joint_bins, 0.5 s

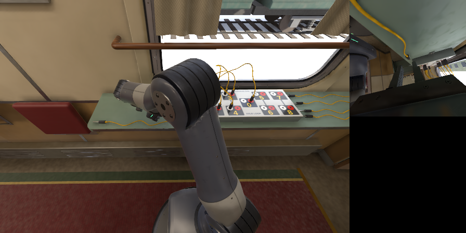R joints -42 38 77 -37 105 -42, 418 152 57, -2 -81 -58, 100 -3 0, 26. Torso joints 299. Base. Head 0 50. Camera 18 155 521, 65 0 -76, 0 -100 0

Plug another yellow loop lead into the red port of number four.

128 128 131 126 125 127 61 128 128 128 128 128 128
